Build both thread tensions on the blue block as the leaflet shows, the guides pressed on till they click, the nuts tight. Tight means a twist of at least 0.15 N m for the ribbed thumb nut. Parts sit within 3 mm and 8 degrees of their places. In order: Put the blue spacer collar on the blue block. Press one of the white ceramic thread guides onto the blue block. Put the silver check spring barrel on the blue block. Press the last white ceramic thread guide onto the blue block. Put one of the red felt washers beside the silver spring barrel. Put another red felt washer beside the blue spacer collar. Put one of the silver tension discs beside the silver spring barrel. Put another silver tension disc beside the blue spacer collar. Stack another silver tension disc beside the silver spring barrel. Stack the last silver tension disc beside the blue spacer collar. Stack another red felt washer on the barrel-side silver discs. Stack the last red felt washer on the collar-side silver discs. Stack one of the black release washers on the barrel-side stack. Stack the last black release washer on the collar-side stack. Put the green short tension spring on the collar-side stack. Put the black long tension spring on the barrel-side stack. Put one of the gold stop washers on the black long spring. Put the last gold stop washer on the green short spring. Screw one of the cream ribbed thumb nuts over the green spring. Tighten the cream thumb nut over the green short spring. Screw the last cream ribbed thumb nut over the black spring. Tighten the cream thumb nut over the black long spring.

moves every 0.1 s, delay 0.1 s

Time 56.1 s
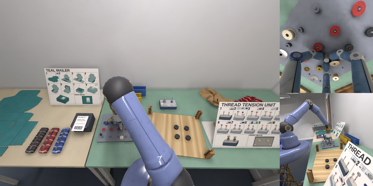C544 R462696369500600499470501595018t500483633i515508632m486508633e481570321

Rt500503500i498499500m503498500
Rt500506500i496498500m505497500
hold
Rt500505500i496498500m505497500
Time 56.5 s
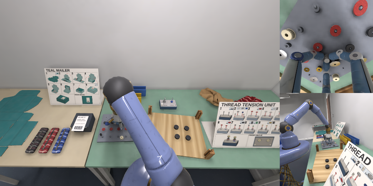C544 R462696369500600499470501595013t500486633i513508633m488507633e481571321

Rt500501499i498499499m502499498
Rt500503497i496497496m505497495
hold
Rm504498497
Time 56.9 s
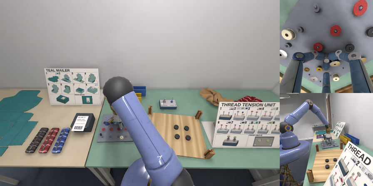C544 R463696369500600499470501595009t500488633i512507633m490506633e481571321

hold
Ri496498498
hold
R500499500
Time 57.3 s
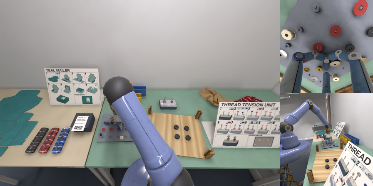C544 R463696369500600499470501595009t500488632i512507632m490506632e481571321

R500496500
R500491500
R501485500
R505479500e504487490
